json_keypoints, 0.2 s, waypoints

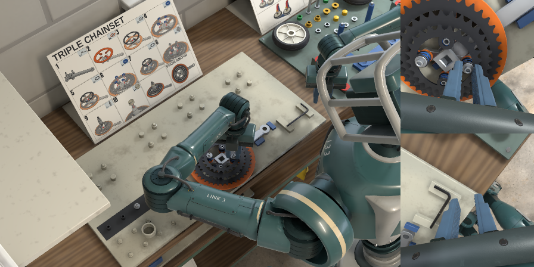R 331 -253 78, 0 -1 -100, -76 -65 0, 23. L 395 60 62, 0 1 -100, -81 -58 -1, 16. Base. Camera -178 693 1347, 43 -39 -81, -71 -70 -4
{"right": {"points": [330.7, -251.8, 197.7, 347.0, -238.7, 77.7, 314.4, -266.4, 77.8]}, "left": {"points": [394.4, 59.3, 182.1, 380.4, 49.8, 61.9, 409.3, 70.4, 62.2]}, "base": [0.0, 0.0, 0.000]}

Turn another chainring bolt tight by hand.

{"right": {"points": [330.7, -251.8, 196.7, 347.1, -238.8, 76.6, 314.4, -266.4, 76.7]}, "left": {"points": [394.8, 59.7, 181.5, 386.5, 42.7, 61.4, 403.1, 78.5, 61.7]}, "base": [0.1, -0.3, 0.000]}
